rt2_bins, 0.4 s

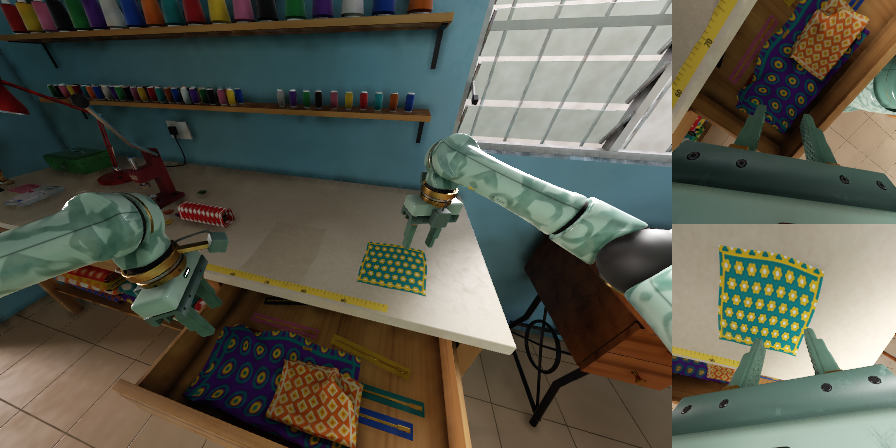R 597 -285 239, 4 7 -100, 0 -100 -7, 50. L 486 165 226, 1 -21 -98, -100 0 -1, 44. Base. Head -10 35. Camera 218 -16 587, 81 -14 -57, -17 -98 0

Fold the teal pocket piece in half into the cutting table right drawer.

0 142 162 128 127 127 144 138 128 128 128 128 128 128 152 131 131 112 128 128
